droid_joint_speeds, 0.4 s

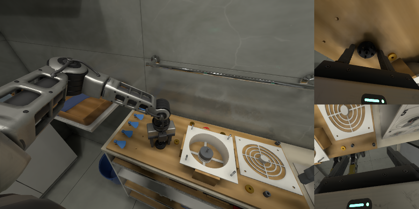R joints 117 77 -123 116 -88 82 -143, 369 -354 970, 0 0 -100, 0 -100 0, 110. L joints 89 30 -117 98 -96 62 -80, 423 125 831, 0 0 -100, 50 -87 0, 66. Torso joints 438. Base. Camera 120 30 1322, 73 27 -63, 35 -94 0

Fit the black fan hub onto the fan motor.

[0.00, 0.00, 0.00, 0.00, 0.00, 0.00, 0.00, 0.00, 0.03, 0.01, 0.02, 0.03, 0.02, 0.03, 0.00, 0.58, 0.000, 0.000, 0.000, 0.000]
